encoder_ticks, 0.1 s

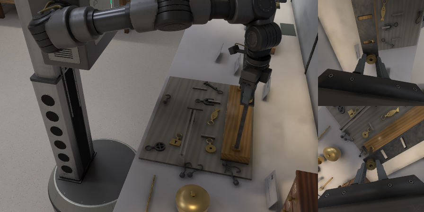R joints 109 3 -129 45 -78 40 150, 677 -199 1031, -1 0 -100, 37 93 0, 28. L joints 114 -1 -143 52 -59 51 -147, 682 172 1031, 0 1 -100, -93 38 0, 28. Torso joints 726. Base. Camera 578 -1038 1647, -17 75 -64, 97 23 1
3291,2088,586,2555,1164,2502,3760,28,3342,2038,417,2635,1375,2623,376,28,726,0,0,2048

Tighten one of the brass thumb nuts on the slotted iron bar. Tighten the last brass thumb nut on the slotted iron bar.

3294,2090,589,2560,1162,2499,3762,22,3345,2039,419,2638,1373,2622,376,23,727,0,0,2048
